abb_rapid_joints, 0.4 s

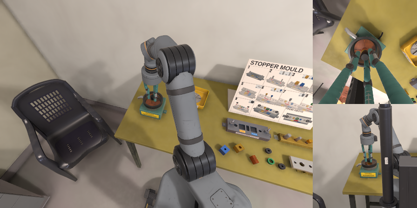R joints -49 13 36 84 -19 71 116, 502 362 966, 0 0 -100, 99 -17 0, 31. Torso joints 759. Base. Camera 12 191 1585, 58 18 -80, 29 -96 0
MoveAbsJ [-48.6,12.9,36.1,83.9,-19.5,70.5,115.9], vmax, fine, tool0;
g_MoveTo 31.3;
Set_torso [759.2];
Set_base [0.0,0.0,0.0];

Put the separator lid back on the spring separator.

MoveAbsJ [-48.4,12.5,35.5,83.2,-20.0,72.2,115.4], vmax, fine, tool0;
g_MoveTo 78.3;
